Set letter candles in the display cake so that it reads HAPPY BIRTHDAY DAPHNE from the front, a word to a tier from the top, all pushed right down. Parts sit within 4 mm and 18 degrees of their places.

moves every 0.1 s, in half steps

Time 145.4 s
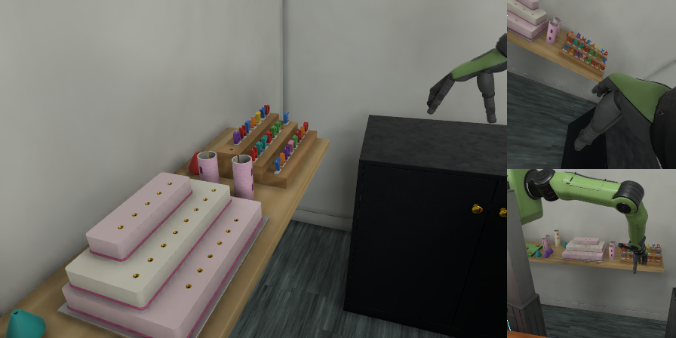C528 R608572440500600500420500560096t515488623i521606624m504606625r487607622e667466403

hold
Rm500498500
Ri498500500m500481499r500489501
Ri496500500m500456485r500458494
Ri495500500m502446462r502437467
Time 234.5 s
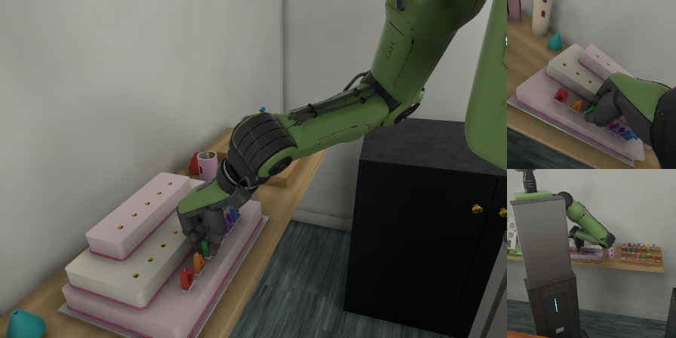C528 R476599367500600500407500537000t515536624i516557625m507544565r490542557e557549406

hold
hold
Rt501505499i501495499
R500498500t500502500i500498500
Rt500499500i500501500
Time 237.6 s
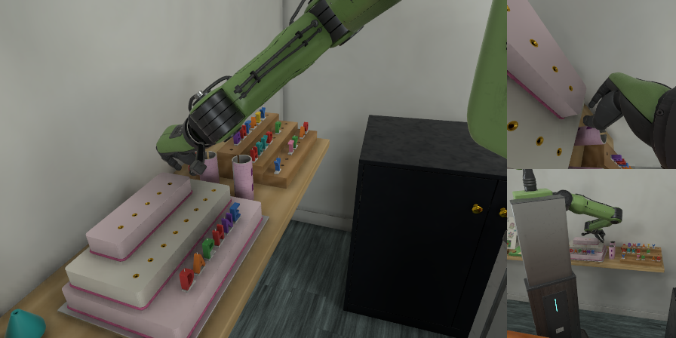C528 R456590421501587550408482534010t515529624i515565626m507544574r490540566e535518425

R409508578491470513500
R423514568484462509500
R444516556479458502500
R467516548475458497500
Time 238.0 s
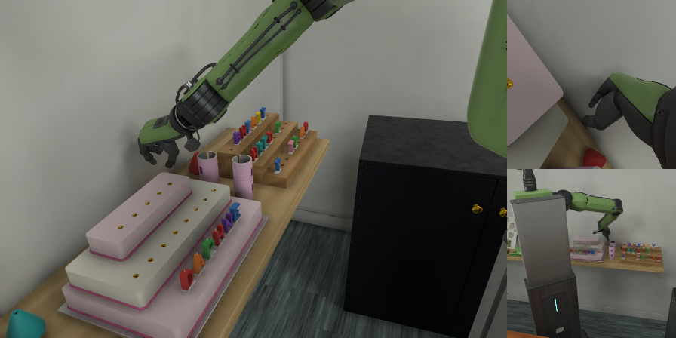C528 R441593435486592536402481510010t515529624i515565626m507544574r490540566e528507427

R489516544475464494500
R510512541477470491500
R525508542480474491500
R535506544480480491500
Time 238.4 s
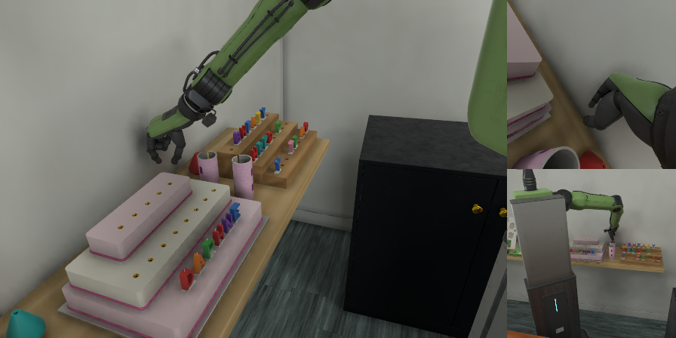C528 R444596444487598517401488491010t515529624i515565626m507544574r490540566e525502428

R543504543479482492500
R553500539479482492500
R563496539476484493500
R575488540473484496500
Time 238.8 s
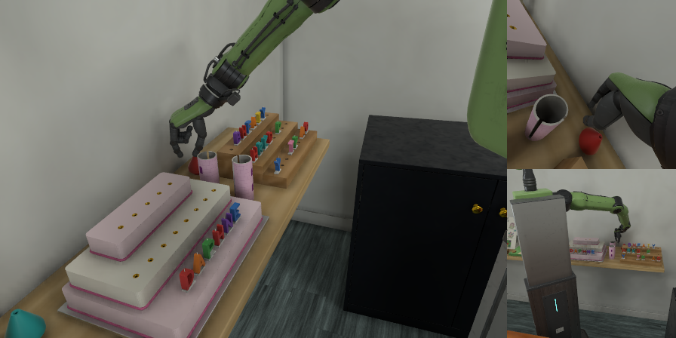C528 R456596453491600499402491480010t515529624i515565626m507544574r490540566e527503428

R577466547475484497500
R577442554480484498500
R576434566491488496500
R577440576503494495500
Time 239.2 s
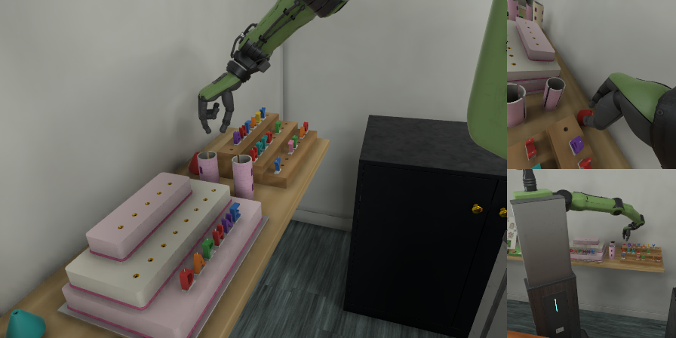C528 R471586464493599487405490472010t515529624i515565626m507544574r490540566e530505428

R576456583516500494500
R576474583523504494500
R566484570523506494500
R550490554519506497500
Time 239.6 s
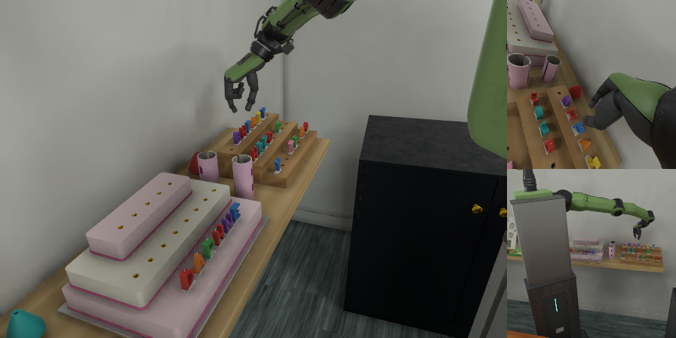C528 R488578484497600503404497474010t515529624i515565626m507544574r490540566e532506428

R527496531514504498500
R509498511
hold
hold
R497500498 B500500499
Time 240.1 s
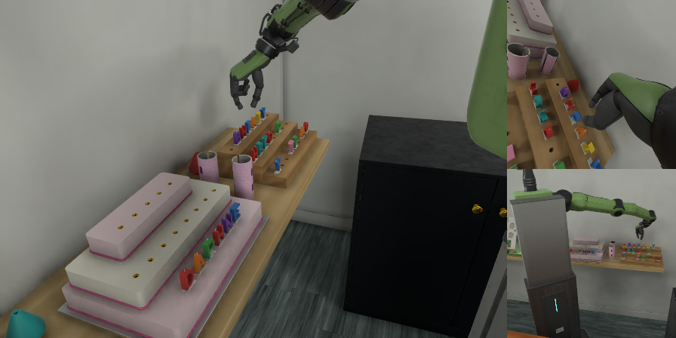C528 R490578487497600507403499474010t515529624i515565626m507544574r490540566e533506428

B500500492
B500500477
R504500501 B500500459
B500500447
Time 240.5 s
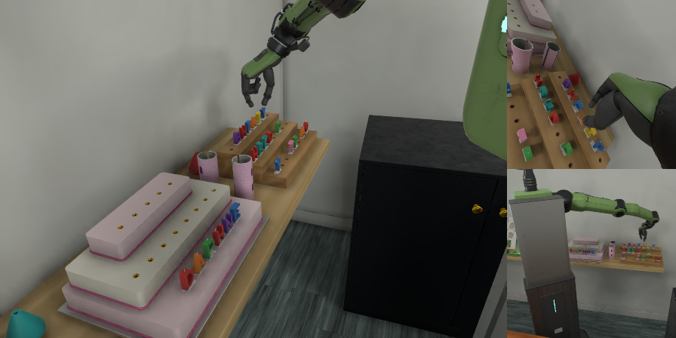C528 R501578492498600507402500481010t515529624i515565626m507544574r490540566e541506431

R507500500 B500500444
B500500451
B500500465
R494498498 B500500484
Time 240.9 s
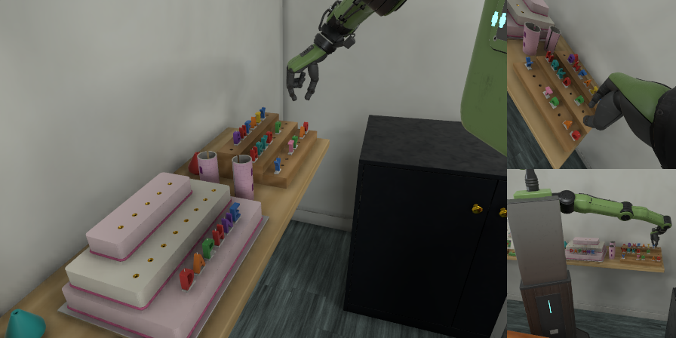C528 R530578501499600507400499495010t515529624i515565626m507544574r490540566e559506434

R492498497
R494498498
hold
hold
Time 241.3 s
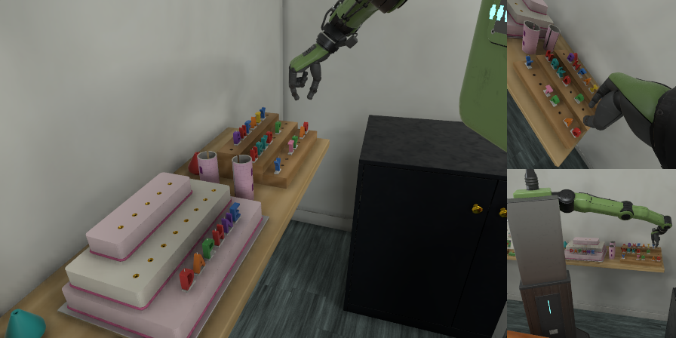C528 R530578501499600508400499496010t515529624i515565626m507544574r490540566e559505435

hold
R498520499501506498500
R497540498502512497500
R498556499504520498500
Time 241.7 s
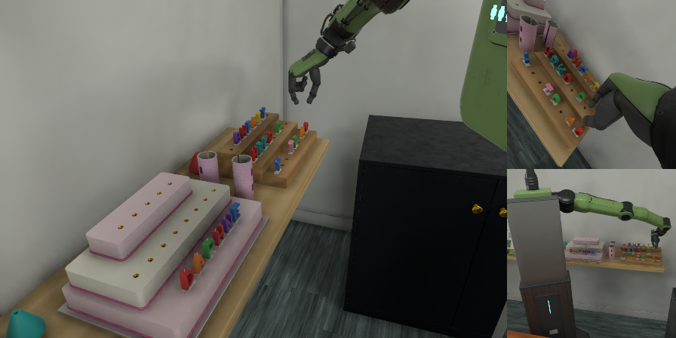C528 R530582500500600508400500500010t515529624i515565626m507544574r490540566e560506434

R497564500506526499500
R497564500507530497500
R498560499507530497500
R498552499507528497500
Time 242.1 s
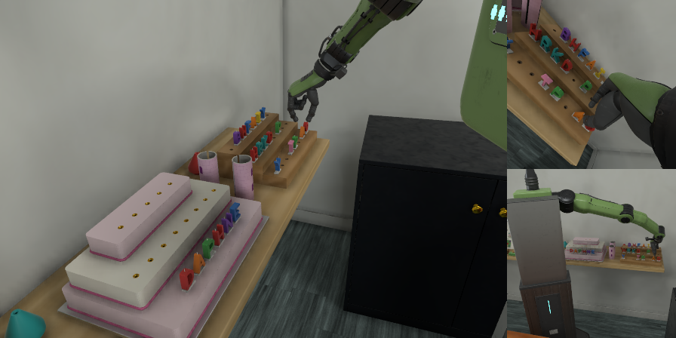C528 R529596500504599512402502522010t515529624i515565626m507544574r490540566e564509433

R498544499508526499500
R498536499507522500500
R498526499506514502500
R498514499503508502500
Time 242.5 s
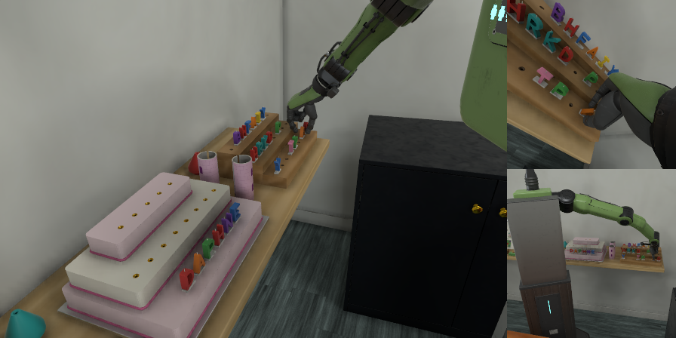C528 R529604500507599516407500537010t515529624i515565626m507544574r490540566e566512432

hold
hold
hold
Rt500504500i500495500
hold
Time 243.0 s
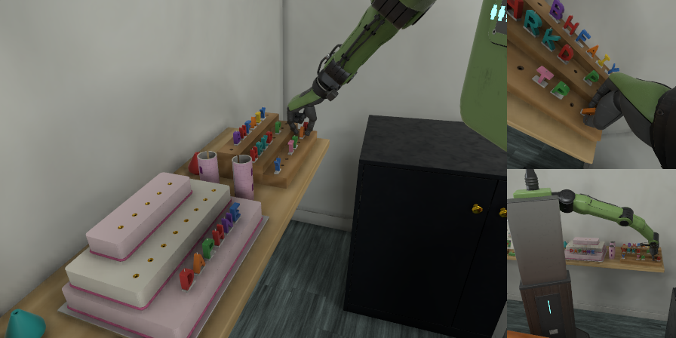C528 R529605500506598516408499538009t515530624i515563626m507544574r490540566e566512432

Rt500504500i501494500
Rt500504500i501494500
Rt500504500i501495500
Rt500504500i501494500
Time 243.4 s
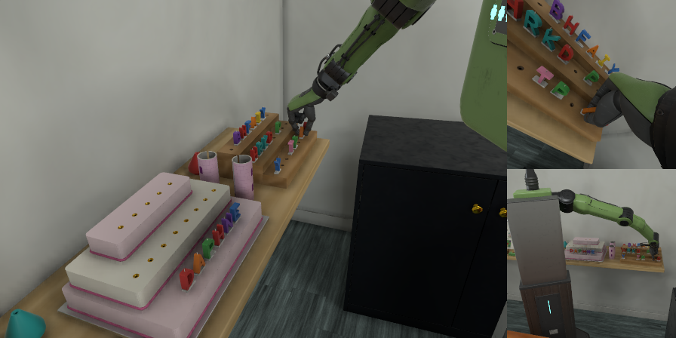C528 R529605500506598516408500538001t515534625i516557626m507544574r490540566e566512432

Rt500502499i500496498
Rt501506498i501492497m500500497r500500498
Rt501507498r500500497
Rt501509498i501493498m500500497r500500497
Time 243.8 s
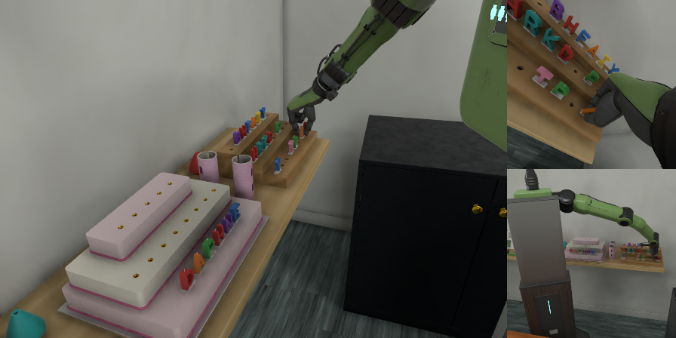C528 R529605500506598516408500538000t515534624i516555626m507544572r490540563e566512432

Rm500500497r500500497
Rm500500497r500500497
hold
Ri501491497m500500497r500501497
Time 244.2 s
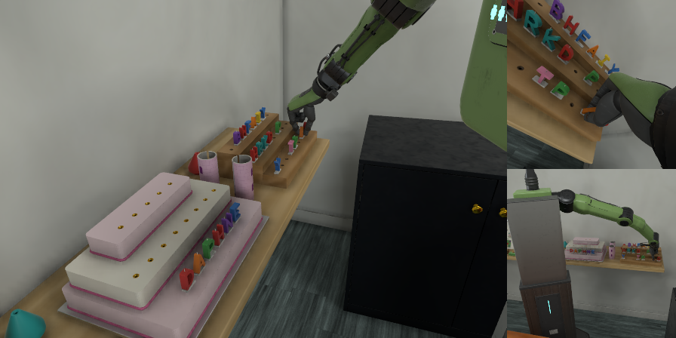C528 R529605500506598516408500538000t515535624i516556626m507544568r490540560e566512432

hold
R502498501m500500497
Rr500501499
hold
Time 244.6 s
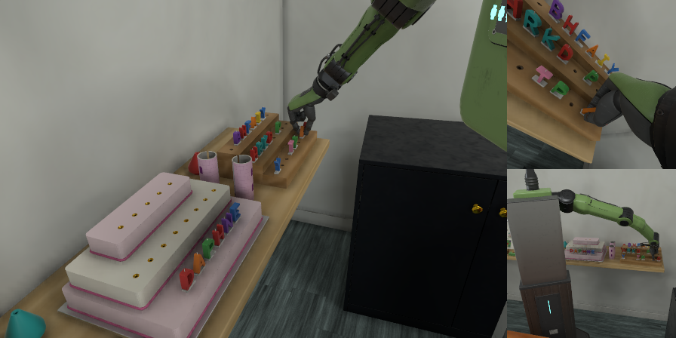C528 R529605501506598516408500538000t515535625i516556626m507544565r490542558e566512432

R501500498
hold
hold
R500490500e500490500
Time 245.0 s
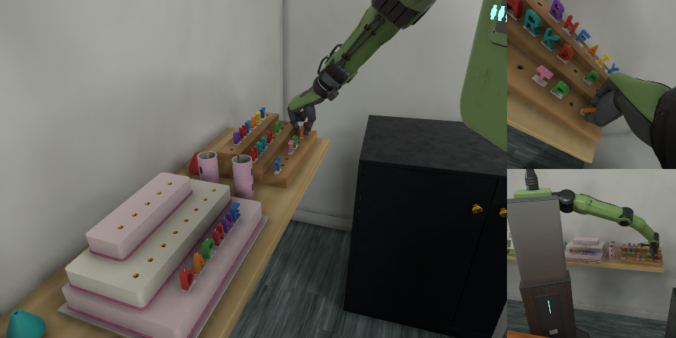C528 R529605500506598516408500538000t515535625i516556626m507544565r490542558e566512432

R500476500e500476500
R498462499e499462502
R500450497e498452503
R501446498e498448503
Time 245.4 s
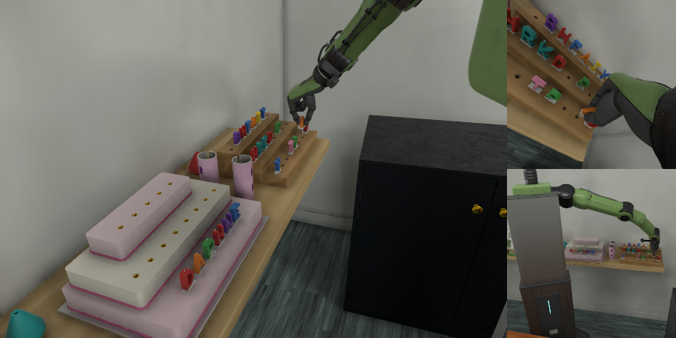C528 R529596501506599516408500538000t515535625i516555626m507544565r490542558e566505432

R502446497e498450503
R502452497e499454502
R501454496e500454500
R501454496e500456500
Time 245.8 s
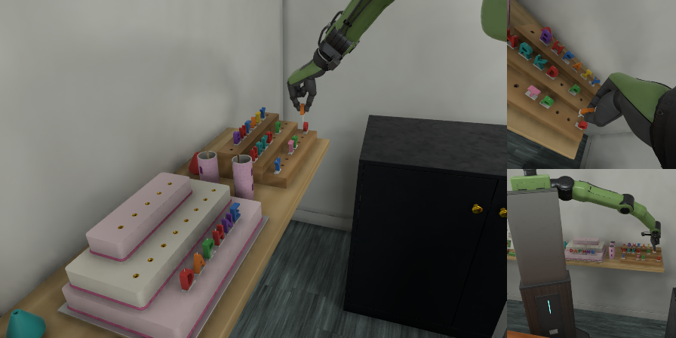C528 R529587501507599515407500538000t515535625i516555626m507544565r490542558e566494432

R502456497e500456500
R502466497e504464498
R500482497
R498494499
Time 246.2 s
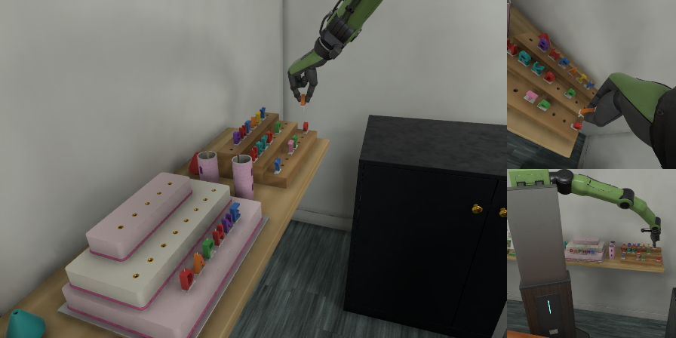C528 R529580500506599516408500538000t515535625i516555626m507544565r490542558e566487432

hold
hold
hold
R498500496
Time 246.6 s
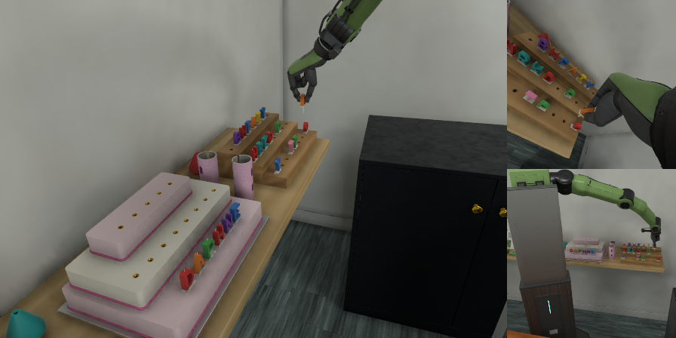C528 R529580501506599516408500538000t515535625i516555626m507544565r490542558e566487432

R485510482501498498500
R468522465501494498500
R450534446503490500500
R440540426504488498500
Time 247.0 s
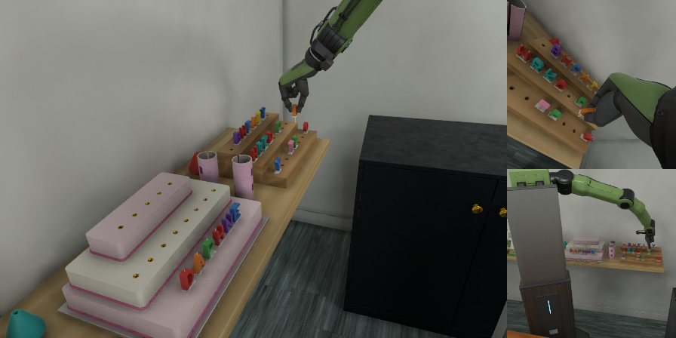C528 R521586491507598518406500533000t515535625i516555626m507544565r490542558e566487432

R442538405502484494500
R449530391500482493500
R455520386497478490500
R458506383494476491500
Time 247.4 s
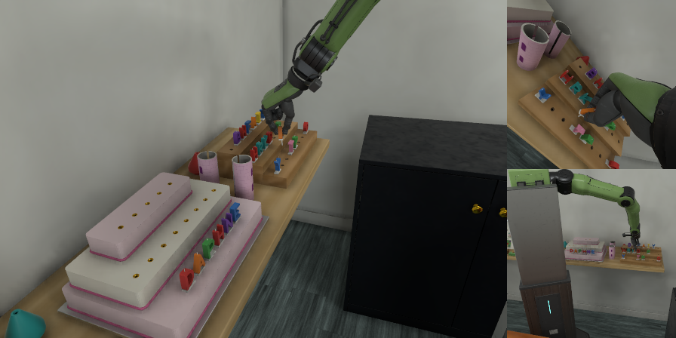C528 R511592468510598518402507519000t515535625i516555626m507544565r490542558e566485433

R447494387495478494500
R436484396497486500500
R424482417502502511500
R413480439510518521500
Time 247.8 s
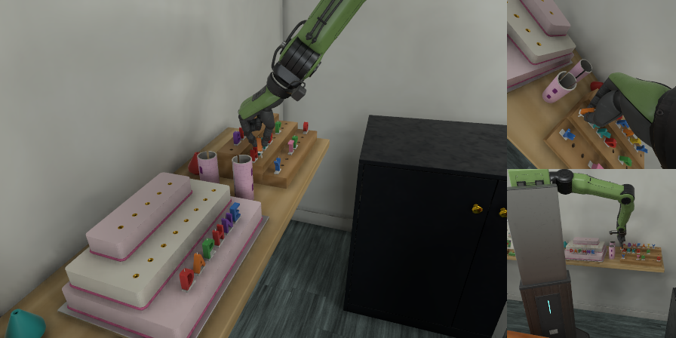C528 R496588447505598520401502514000t515535625i516555626m507544565r490542558e563482434

R412480462514532525500
R414480469514540522500
R428484440503534517500
R441486403494522513500
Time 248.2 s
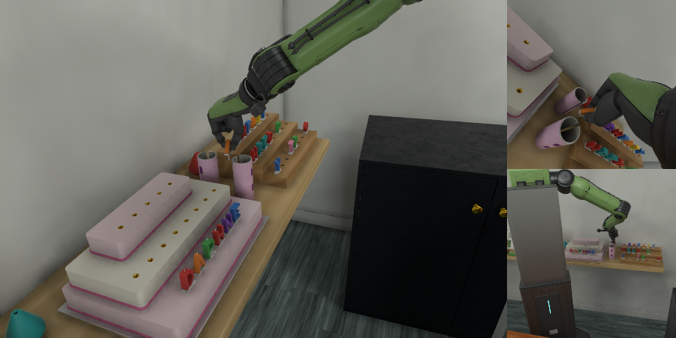C528 R481585438497597525408488537000t515535625i516555626m507544565r490542558e567501426

R453482386490514508500
R461478385489510505500
R472474387492506497500
R479472395496504488500
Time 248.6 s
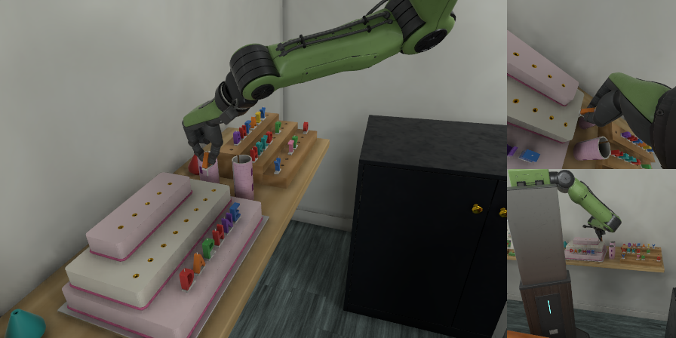C528 R472579411498598519412490545000t515535625i516555626m507544565r490542558e566520412

R485474416499500484500
R492478438500498486500
R499490467500498490500
R501498488
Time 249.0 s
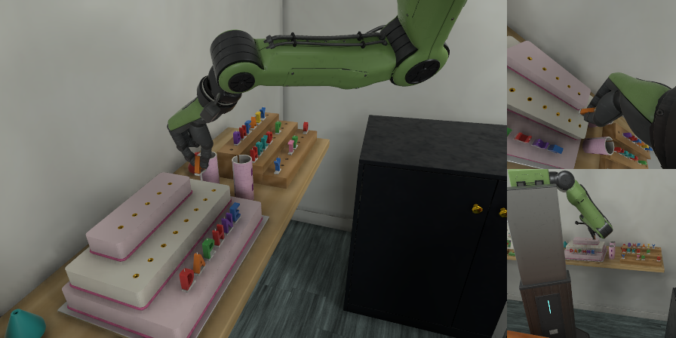C528 R470575399507598518411498545000t515535625i516555626m507544565r490542558e561530401

hold
hold
hold
hold
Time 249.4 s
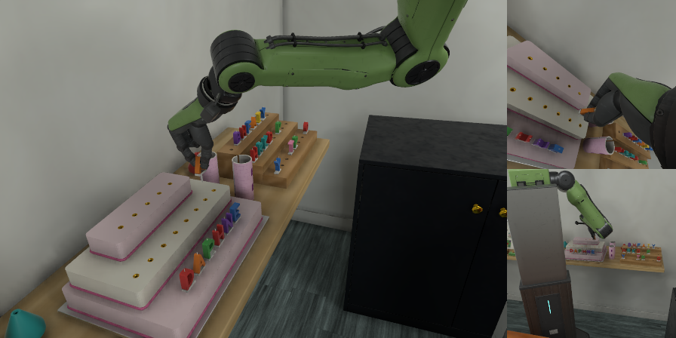C528 R471575400507598518411498545000t515535625i516555626m507544565r490542558e561530401

hold
R500522503500496500500
R502542504497494500500
R500544503497494500500
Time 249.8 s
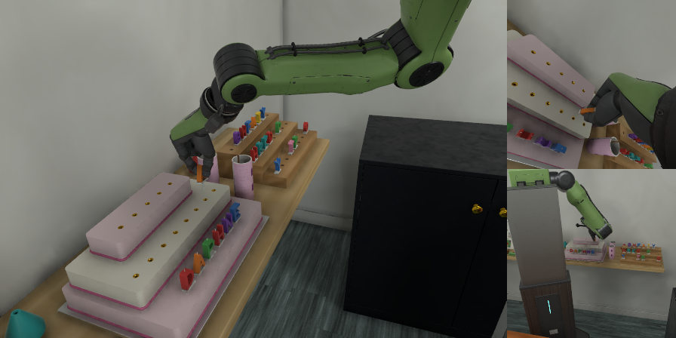C528 R471581400506598517409499542000t515535625i516555626m507544565r490542558e562531400

R499536502497494500500
R500528500499494502500
R500522500
R500520500500498500500
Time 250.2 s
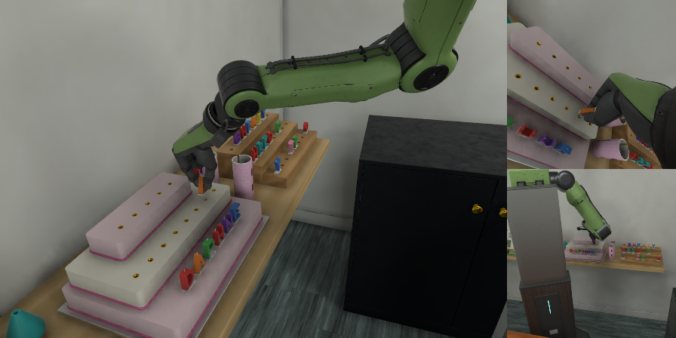C528 R471587400506598516408499539000t515535625i516555626m507544565r490542558e563532398

R500520500500498500500
R500522500500496500500
R501520498
hold
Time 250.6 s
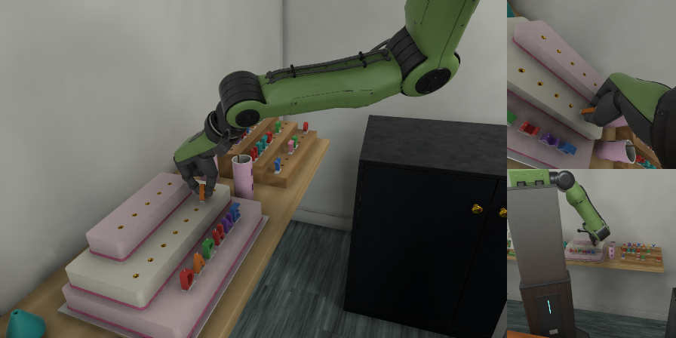C528 R471591400506599516407499537000t515535625i516555626m507544565r490542558e563533397

R500506500500500500500i501493498
hold
hold
R499502502t501506498i501495498
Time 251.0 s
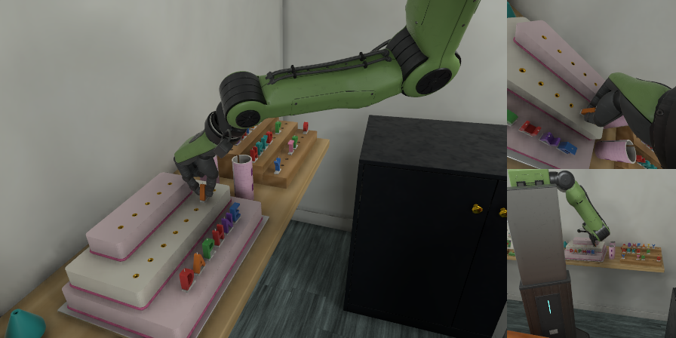C528 R471591400505599516407499537000t514535625i516555626m507544565r490542558e563533397

Rt500502499i500498499
Rt500499500i500501500
Rt500498500i500502500
Rt500497500i499504500
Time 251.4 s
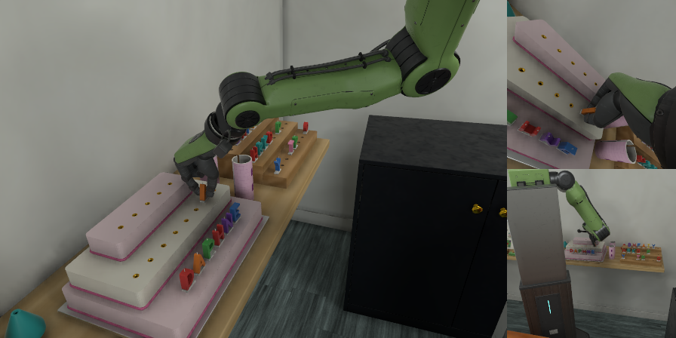C528 R471592400506599516407499537003t514532625i516557626m507544565r490542558e563533397

Rt500496500i499505500
Rt501495500i499508500m500500502r500499504
Rt501498500r500499505
R500496500m500499507r500499506
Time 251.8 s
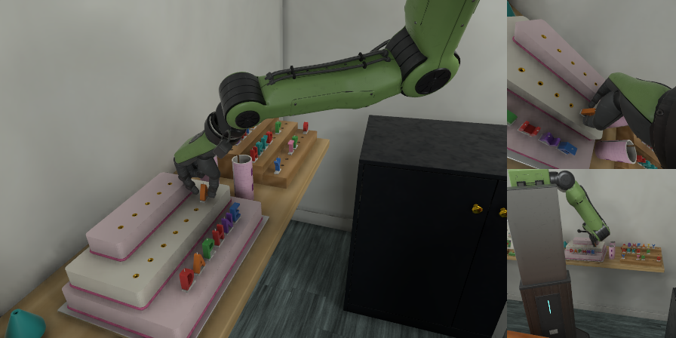C528 R471592400506599516407499537011t515528624i515564626m507544567r490541562e563533397

R500490500i500501500r500499504e500492503
R500488500m499500505r500499503e500490500
hold
Rm500501502
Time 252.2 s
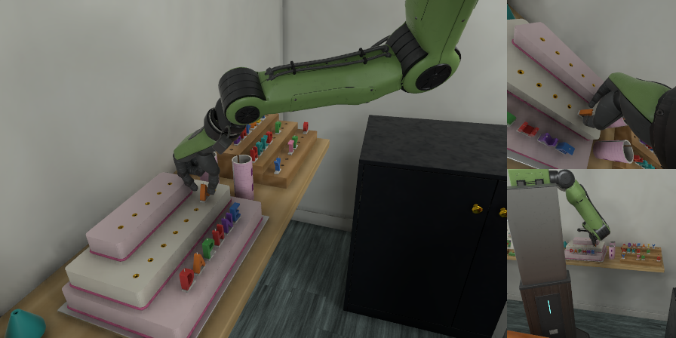C528 R471590400506599516407499537011t515529624i515565626m506543573r490540565e563531397

hold
Rm500500501
hold
R500494500
R501474498502504501500
R505458506503508500500
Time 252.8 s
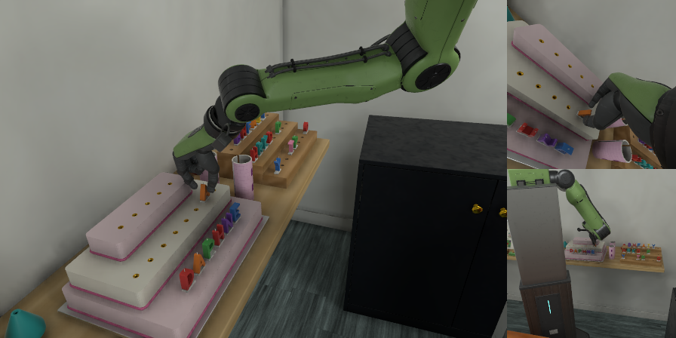C528 R471587400505599516407499538011t515529624i515565626m506544574r490540566e563531398

R525458537508510499500
R547468569515508496500
R563486591517506493500
R570502598519506491500
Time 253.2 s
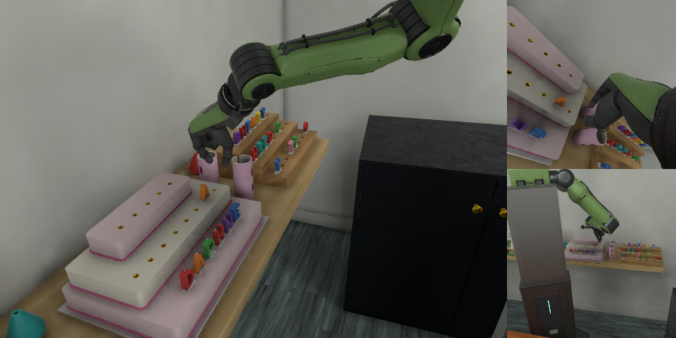C528 R478581411508597524410497543011t515529624i515565626m506544574r490540566e568519411

R571508601517504490500
R570514598514504490500
R574524596509502491500
R573534590499498494500
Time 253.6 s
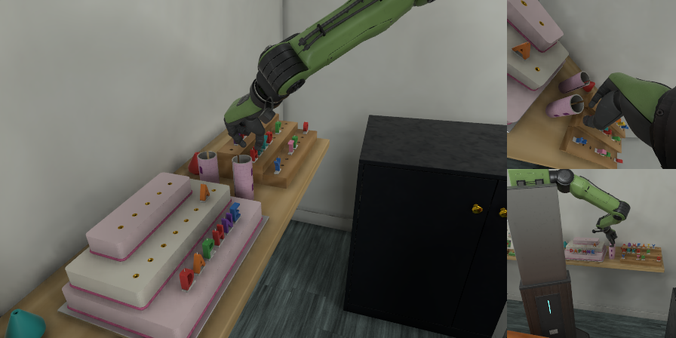C528 R496584436517593534411499545011t515529624i515565626m506544574r490540566e571499425

R566544573484496501500
R554548552473494508500
R539536532471496509500
R525522517478498507500
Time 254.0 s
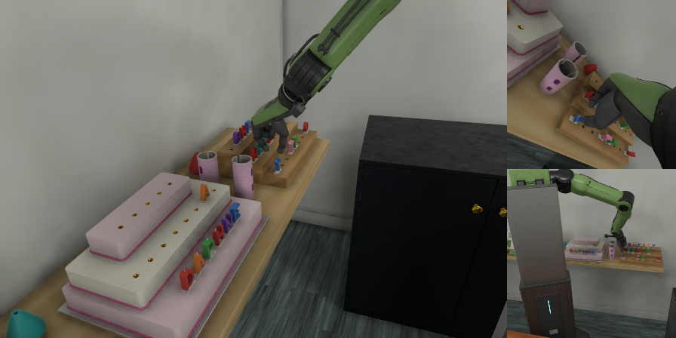C528 R507593448512597519409503542011t515529624i515565626m506544574r490540566e571489430

R513510506
R504502501497500500500
hold
hold
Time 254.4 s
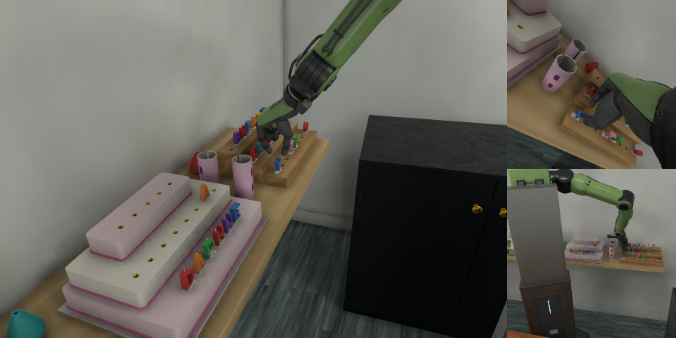C528 R509595449511598514409504541011t515529624i515565626m506544574r490540566e571488430

R500520500500496503500
R503540500501492506500
R502544497501492506500
R500538497502496504500
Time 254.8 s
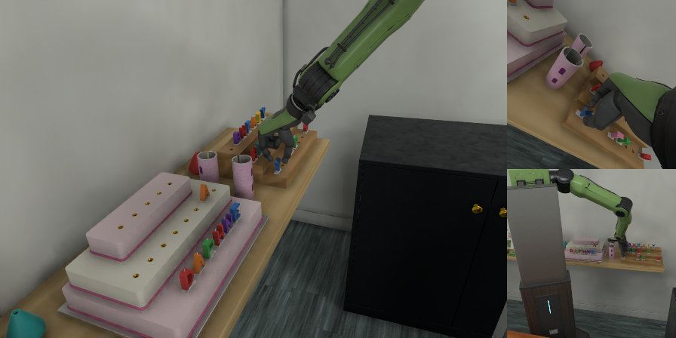C528 R509600449508599515408502538011t515529624i515565626m506544574r490540566e575498425

R498522499
hold
R497500500
hold
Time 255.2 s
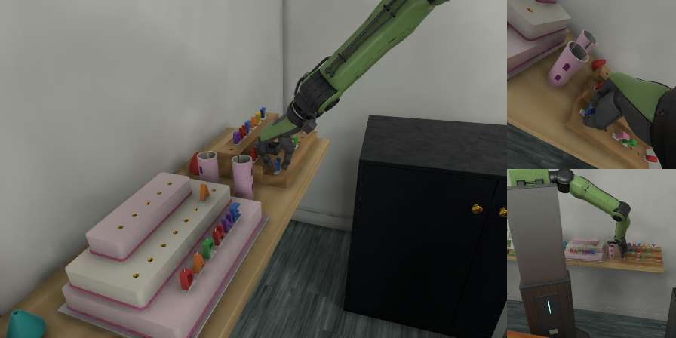C528 R509604449507599516407500537011t515529624i515565626m506544574r490540566e576502422

Rt500504500i500495500
Rt500505500i500494500
Rt500505500i501494500
Rt500505500i501494500
